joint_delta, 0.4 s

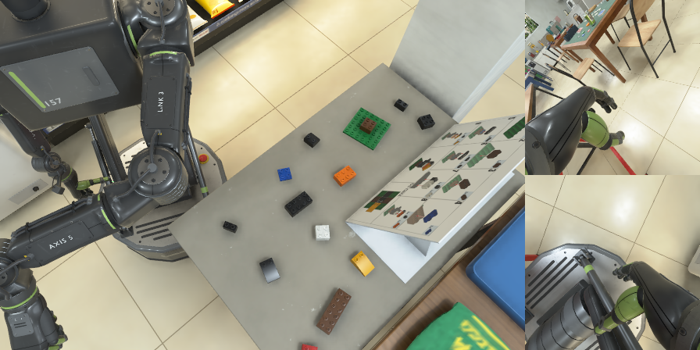R joints -46 12 -6 77 -134 23 -129, 8 -187 380, 2 78 -63, 27 -61 -74, 96, tips 15 -12 123, 21 106 124, 4 106 125, -13 107 122, -28 104 102. L joints 81 -11 -89 68 44 -79 78, 520 -173 819, 1 0 -100, -99 10 -1, 45, tips 15 -17 124, 24 -77 125, 7 -77 125, -10 -40 66, -22 -39 59. Torso joints 314. Base. Camera 650 245 1624, -39 10 -92, 29 96 -2

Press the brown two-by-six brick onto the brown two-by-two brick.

R501501499499502500499500t500500500i500500500r500500500 L502545509547498480511501t500501500i500500500m500500500r500500500l500500500
